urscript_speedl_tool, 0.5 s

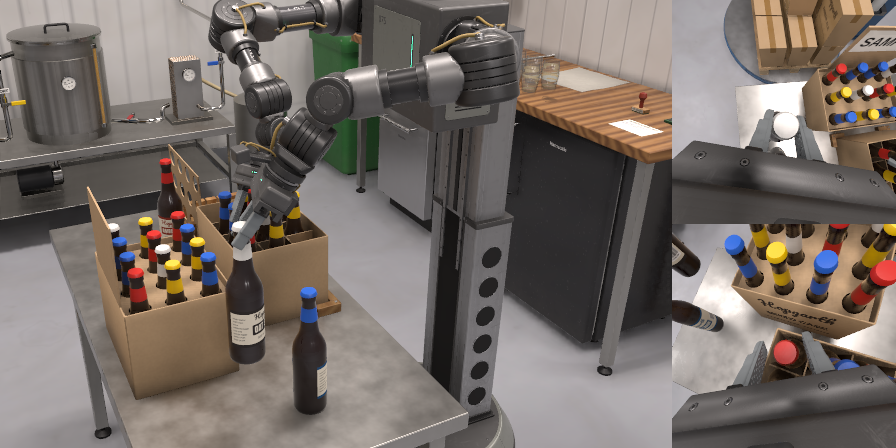R -198 723 1494, -32 81 -49, -84 1 55, 50. L -160 577 1133, -56 82 -8, -15 0 99, 29. Base. Camera 988, 0 44 90, 100 0 0

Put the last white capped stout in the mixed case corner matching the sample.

speedl(in_tool([0.011, 0.107, -0.088, -0.11, -0.16, 0.17]), a=5) # right
rq_move(139) # right
speedl(in_tool([0.109, 0.172, -0.127, -0.07, -0.01, 0.11]), a=5) # left
rq_move(255) # left
set_base([0.000, 0.000, 0.000])
